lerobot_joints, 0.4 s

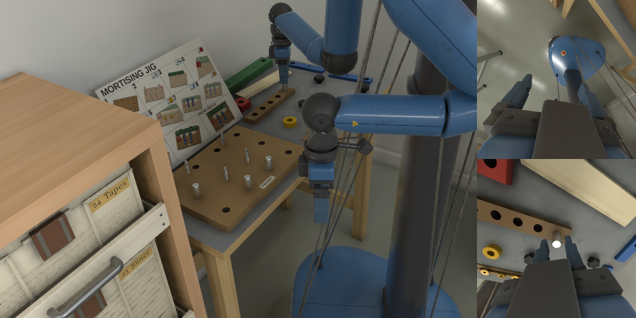R joints 56 -3 107 0 -104 -56, 270 -493 874, 0 0 -100, 1 -100 0, 34. L joints 0 -51 145 0 -94 0, 139 216 925, 0 0 -100, 0 -100 0, 94. Torso joints 756. Base. Camera 137 976 1596, 18 -79 -58, -98 -15 -11
{"right_j1.pos": 55.6, "right_j2.pos": -2.8, "right_j3.pos": 106.8, "right_j4.pos": -0.1, "right_j5.pos": -104.1, "right_j6.pos": -56.0, "right_grip.pos": 36, "left_j1.pos": 0.5, "left_j2.pos": -51.4, "left_j3.pos": 145.0, "left_j4.pos": 0.0, "left_j5.pos": -93.6, "left_j6.pos": -0.5, "left_grip.pos": 100, "t1.pos": 756.4, "forward.pos": 0.0, "left.pos": 0.0, "turn_left.pos": 0.0}

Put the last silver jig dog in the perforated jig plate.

{"right_j1.pos": 55.6, "right_j2.pos": -3.2, "right_j3.pos": 102.2, "right_j4.pos": -0.1, "right_j5.pos": -99.1, "right_j6.pos": -56.0, "right_grip.pos": 36, "left_j1.pos": 0.6, "left_j2.pos": -51.4, "left_j3.pos": 145.0, "left_j4.pos": 0.0, "left_j5.pos": -93.6, "left_j6.pos": -0.6, "left_grip.pos": 100, "t1.pos": 756.4, "forward.pos": 0.2, "left.pos": -0.1, "turn_left.pos": 0.0}
